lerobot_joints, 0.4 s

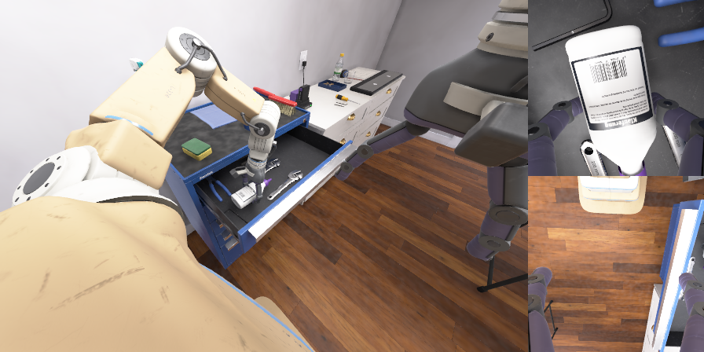R joints 163 -17 -119 77 -38 76 115, 281 40 380, 0 0 -100, 0 100 0, 126, tips 0 -74 146, 0 74 147. L joints -66 139 35 102 -59 14 42, 333 401 32, -18 10 -98, 22 97 5, 55, tips 0 39 146, 0 -33 146. Torso joints 497. Camera 78 62 550, 49 51 -71, 72 -70 0
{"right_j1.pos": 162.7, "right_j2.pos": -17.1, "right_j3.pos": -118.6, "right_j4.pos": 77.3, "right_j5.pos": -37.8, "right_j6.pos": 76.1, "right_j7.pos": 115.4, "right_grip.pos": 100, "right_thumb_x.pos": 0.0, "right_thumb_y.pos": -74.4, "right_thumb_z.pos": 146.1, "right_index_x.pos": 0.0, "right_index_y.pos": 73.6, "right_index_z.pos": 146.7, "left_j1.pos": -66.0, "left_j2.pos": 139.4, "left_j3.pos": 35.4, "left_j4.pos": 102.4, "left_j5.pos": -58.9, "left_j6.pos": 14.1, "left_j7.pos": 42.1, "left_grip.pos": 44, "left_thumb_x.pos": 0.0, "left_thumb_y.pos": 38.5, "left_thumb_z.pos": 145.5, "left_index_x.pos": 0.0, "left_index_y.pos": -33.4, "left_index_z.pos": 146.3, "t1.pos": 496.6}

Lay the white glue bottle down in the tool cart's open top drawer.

{"right_j1.pos": 162.6, "right_j2.pos": -17.1, "right_j3.pos": -118.6, "right_j4.pos": 77.3, "right_j5.pos": -37.8, "right_j6.pos": 76.1, "right_j7.pos": 115.4, "right_grip.pos": 100, "right_thumb_x.pos": 0.0, "right_thumb_y.pos": -74.4, "right_thumb_z.pos": 146.1, "right_index_x.pos": 0.0, "right_index_y.pos": 73.6, "right_index_z.pos": 146.8, "left_j1.pos": -65.8, "left_j2.pos": 142.5, "left_j3.pos": 29.4, "left_j4.pos": 102.1, "left_j5.pos": -52.1, "left_j6.pos": 14.3, "left_j7.pos": 43.6, "left_grip.pos": 33, "left_thumb_x.pos": 0.0, "left_thumb_y.pos": 31.6, "left_thumb_z.pos": 144.5, "left_index_x.pos": 0.0, "left_index_y.pos": -23.4, "left_index_z.pos": 144.3, "t1.pos": 496.9}
